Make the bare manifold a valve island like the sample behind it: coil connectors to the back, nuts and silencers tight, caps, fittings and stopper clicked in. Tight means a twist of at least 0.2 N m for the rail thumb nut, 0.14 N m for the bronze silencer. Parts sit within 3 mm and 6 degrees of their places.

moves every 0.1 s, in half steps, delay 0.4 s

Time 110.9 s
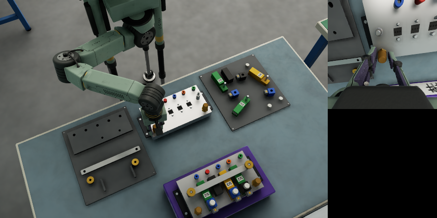C564 R484772361500600500588500547031e406730402

R498500500500380500500e500496502
R500500500500380500500e501504498
R500500500500380500500e500494502
R500500500500378500500
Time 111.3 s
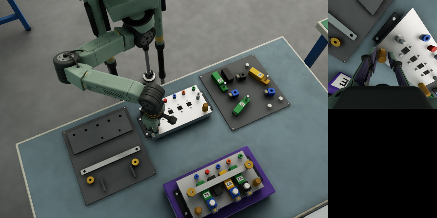C564 R484772361500600500517500599031e406729403

R498500499500380500500e500500500
R500500498500380500500e500500500
R500500500500378502500e502490501
R502500500500378500500e501504498
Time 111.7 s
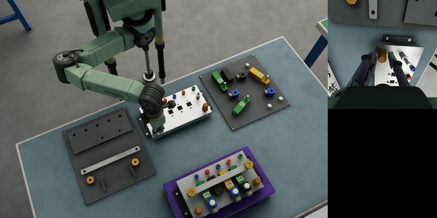C564 R484772361500600500434500575031e406730403

R500500500500380500500e500502500
R500500500500380500500e500500500
R500500500500388500469
R500500500500428500500
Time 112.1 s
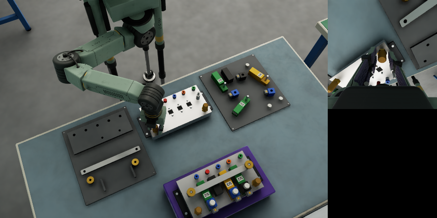C564 R484772361500600500400500495031e406730402

hold
R500500500500496500500
hold
hold
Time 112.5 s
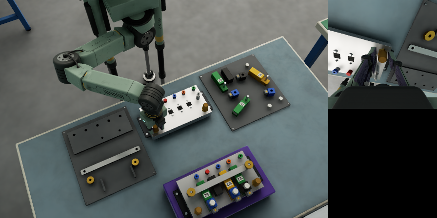C564 R484772361500600500436500423030e406732402

hold
hold
R500500500500550500500
R500500500500600500500
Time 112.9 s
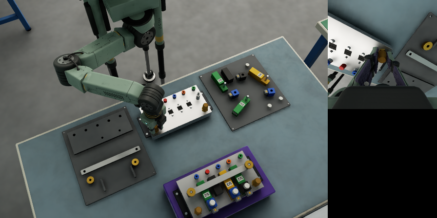C564 R484772361500600500440500420020e406733402

R500500502500622500500e500454518
R500500500500622500500
R500500500500618500500
R500500500500620500500e504478509
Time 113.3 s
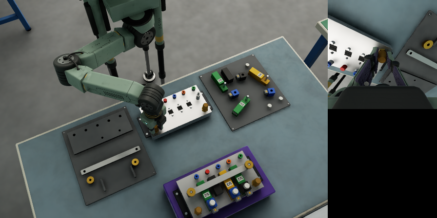C564 R484772361500600500422500437020e406729403

R500500500500622500500e503488505
R500500500500624500500e501502498
R500500500500620500500e502496500
R500500500500622500500e502500500
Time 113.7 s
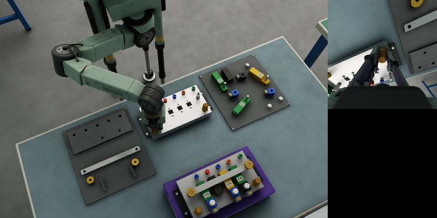C564 R484772361500600500405500531020e406721406

R500500500500622500500e501504498
R500500500500622500500e501502498
R500500500500624500500e498504499
R500500500500622500500e502494501
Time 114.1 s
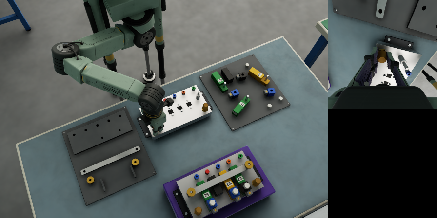C564 R484772361500600500466500594020e407721406

R500500500500620500500e502500500
R500500502500620500500e500498502
R500500502500620500500e500504498
R500500502500620500500e500494502
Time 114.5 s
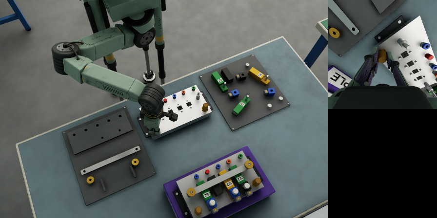C564 R484772361500600500543500590020e407721406

R500500502500622500500e498500500
R500500502500624500500e500500500
R500500502502620500500e500504498
R500500502500622500500e499508496
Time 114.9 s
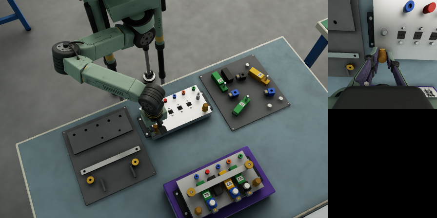C564 R484772361500600500597500525020e407721406

R500500502500620500500e500500500
R500500502500620500500e501488506
R500500502500620500500e501492504
R500500502500614500500
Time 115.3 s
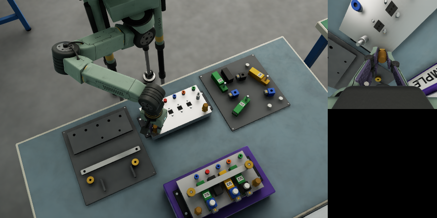C564 R484772360500600500579500439020e407721406

R500500502500572500500
hold
R500500502500504500500
hold
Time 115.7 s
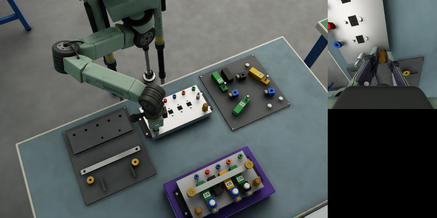C564 R484772361499600500502500400020e407719407

hold
R500500502500498500510
hold
hold
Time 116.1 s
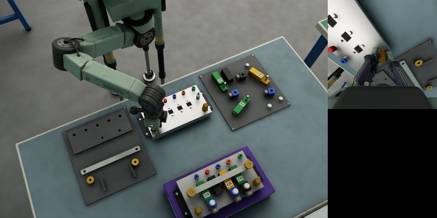C564 R484772361499600500481500402020e407717408

hold
R500500498500492500500
R500500498500450500500e495528487
R502500500500404500500
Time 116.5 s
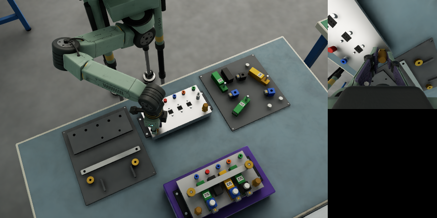C564 R484772361499600500481500402030e407717408

R502502500502384500500
R500500500500382500500
R500500500500382500500
R500500502500380500500e502518491
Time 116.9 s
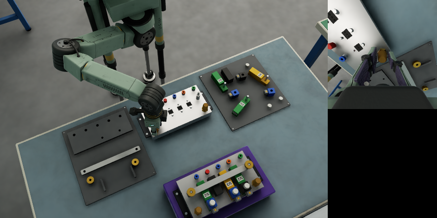C564 R484772361500600500506500400030e407722406

R500500500500378500500e501512496
R500500500500380500500e500496502
R500500500500380500500
R500500500500378500500e500500500
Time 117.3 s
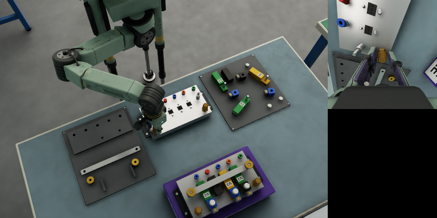C564 R484772361500600500581500442030e406729403

R500500502502378500500e500500500
R499500502500378500500e502492501
R500500500500378500500e500500500
R500500500500378500500e500494502
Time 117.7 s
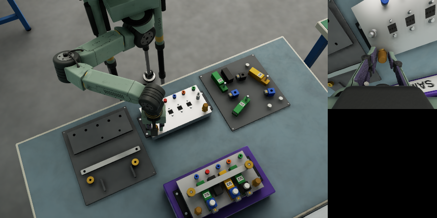C564 R484772361500600500596500526030e406730402

R500500500500380500500e500500500
R498500500500378500500e499496502
R500500500500378500500e500502500
R500500500500378500500e501506498
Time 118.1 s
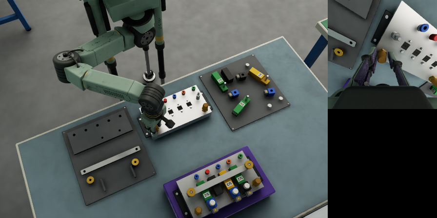C564 R484772361500600500529500596030e406729403

R500500500500378500500e501504498
R500500498502378500500e498500500
R500500500502380500500e500494502
R500500500500378500500e500500500
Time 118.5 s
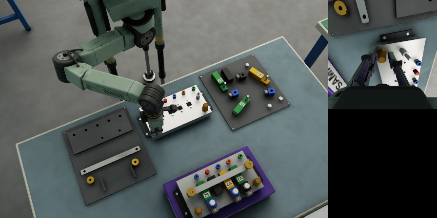C564 R484772361500600500453500588030e406730403

R500500500498380500500e500494502
R500500498500380500500
R500500498500380500500
R500502500500386500469
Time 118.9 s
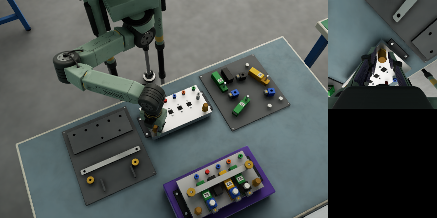C564 R484772361500600501402500518030e406730403

R500500500500428500500
hold
hold
hold
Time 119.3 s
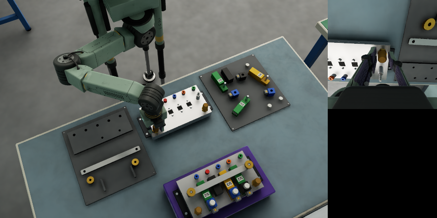C564 R484772361500600500424500435030e406735401

hold
hold
hold
R500500500500548500500e500476508
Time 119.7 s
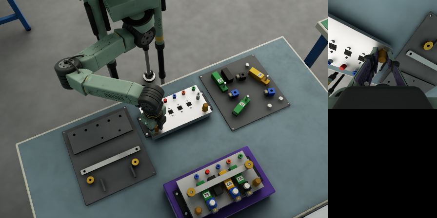C564 R484772361500600500439500421021e406736400

R500500500500598500500
R500500500500618502500
R500500500500622502500
R500500500500622500500
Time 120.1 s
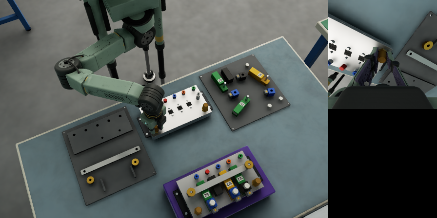C564 R484772361500600500436500423020e406734401

R500500500498620500500
R500500500499620502500e504462516
R500500500500622500500e502482508
R500500500500622500500e500504498
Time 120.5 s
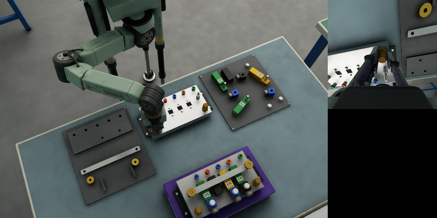C564 R484772361500600501400500500020e406726404

R500500500500620502500e502496500
R500500500500622500500e502498500
R500500500500620500500e500496502
R500500500500620502500e501502498
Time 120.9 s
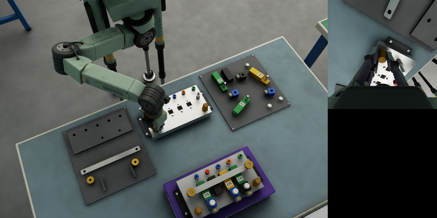C564 R484772361500600500445500584020e406722406

R500500500500620500500e502494501
R500500500500620500500e500500500
R500500500500622500500e500500500
R500500500500618500500e500504498
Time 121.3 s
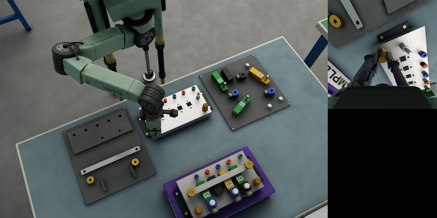C564 R484773361500600500521500598020e407721406

R500500502500620500500e500496502
R500500502500620500500e500500500
R500500502500620500500e500506498
R500500500500622500500e500500500
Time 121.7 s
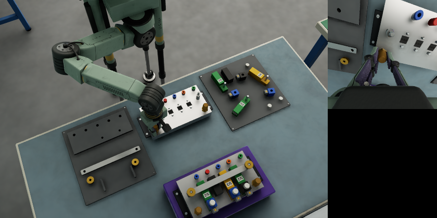C564 R484773361500600500589500545020e407721406

R500500500500622500500e502498500
R500500502500620500500e500496502
R500500502500622500500e500504498
R500500502500622500500e500494502
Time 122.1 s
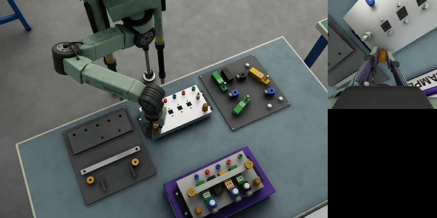C564 R484773361500600500591500459020e407721406

R500500500500614500500
R500500500500574500500
R500500500500528500500
hold
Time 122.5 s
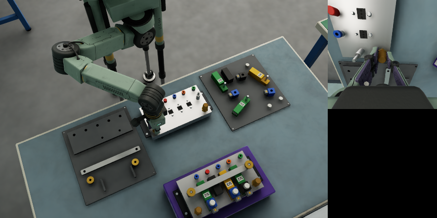C564 R484773361500600500516500401020e407721406

hold
R500500500500500500510
hold
hold
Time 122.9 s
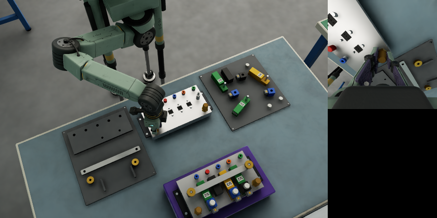C564 R484773361500600500483500401020e407717408

hold
R500500500500474500500
R500500500500428500500
R502500500500394500500e495546479
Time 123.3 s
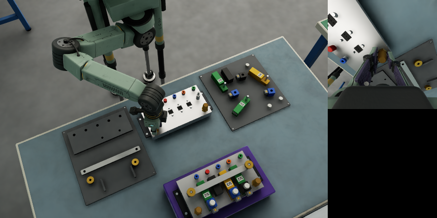C564 R484773361500600500483500401030e407717408

R502500501500382500500
R500502500500382500500
R500500500500382500500
R500500500500382500500e499512496
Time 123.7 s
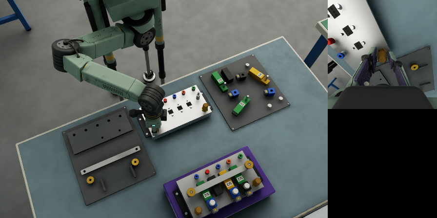C564 R484773361500600500518500402030e407723405

R500500500500380500500
R500500502500382502500e500494502
R500500500500384500500
R498500500500382500500e499496502
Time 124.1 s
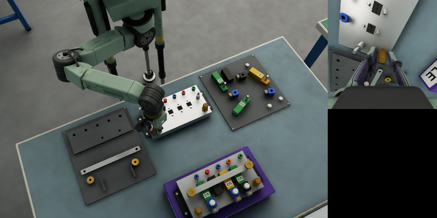C564 R484773361500600500592500461030e406729403

R500500500500380500500e500500500
R500500502500380500500e501490504
R500500502500380500500e500502500
R498500500500382500500e500500500
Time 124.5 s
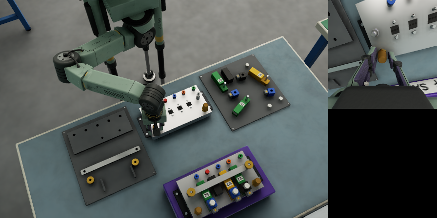C564 R484773361500600500594500535030e406730402

R500500500500382500500e498502500
R500500500500380500500e502498500
R500500500502380500500e502498500
R500500498502408500469
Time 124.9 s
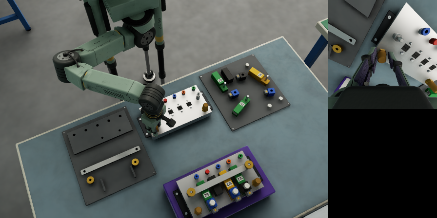C564 R484773361500600500532500595030e406730403

R500500498500452500500
hold
hold
hold
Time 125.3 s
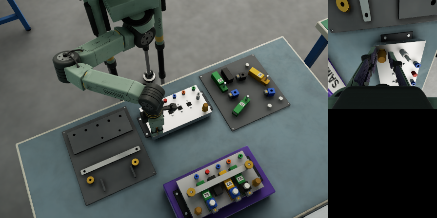C564 R484773361500600501444500583030e406730402

hold
hold
hold
R500500502500550500500
